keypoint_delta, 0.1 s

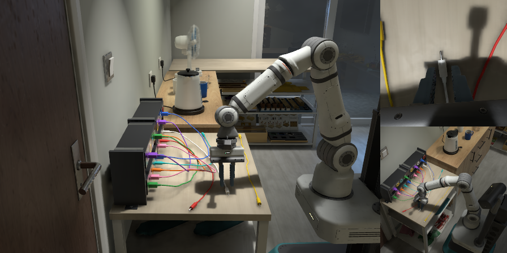R 119 588 998, 1 97 -25, -100 1 -2, 22. Base. Camera 624, 0 36 93, 100 1 0

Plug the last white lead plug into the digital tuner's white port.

R501501500499501499499500499
